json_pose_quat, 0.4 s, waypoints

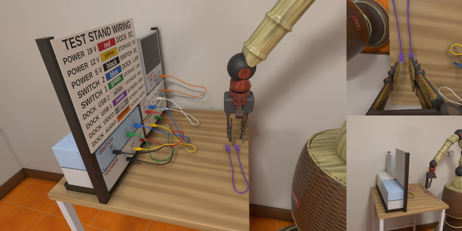R 399 -122 73, 0 -19 -98, 100 -6 1, 24. Base. Camera 515 573 549, 14 -87 -48, -99 -10 -10
{"arm": {"position": [0.399, -0.122, 0.073], "rotation": [0.070, 0.725, 0.682, -0.065], "gripper": 0.024}, "base": [0.000, 0.000, 0.000]}

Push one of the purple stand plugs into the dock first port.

{"arm": {"position": [0.391, -0.115, 0.023], "rotation": [0.068, 0.727, 0.680, -0.068]}}
